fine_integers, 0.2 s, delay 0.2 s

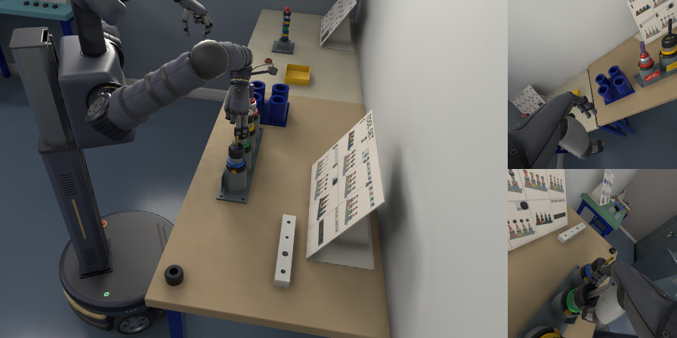R 458 -188 178, 0 0 -100, -35 -94 0, 43, tips 16 17 124, 24 75 125, 6 74 125, -10 43 56, -22 42 51. L 419 299 303, 0 0 -100, -96 26 0, 46, tips 15 -16 124, 24 -77 125, 6 -78 125, -10 -40 66, -21 -39 59. Base. Camera 108 -1230 937, 28 71 -65, 95 -31 6
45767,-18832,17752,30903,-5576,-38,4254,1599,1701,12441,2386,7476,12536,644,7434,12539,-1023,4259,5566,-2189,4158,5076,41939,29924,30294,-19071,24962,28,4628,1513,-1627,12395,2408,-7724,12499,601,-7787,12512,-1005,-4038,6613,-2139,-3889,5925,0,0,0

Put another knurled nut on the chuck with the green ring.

45920,-18679,17665,30311,-8079,-11,2796,1976,4182,11930,2281,6182,12250,620,6202,12175,-1058,4206,5609,-2148,4156,5081,41957,29956,30270,-19075,24973,19,4658,1501,-1640,12396,2410,-7706,12497,597,-7831,12495,-1009,-4038,6608,-2060,-3902,5938,4,9,0
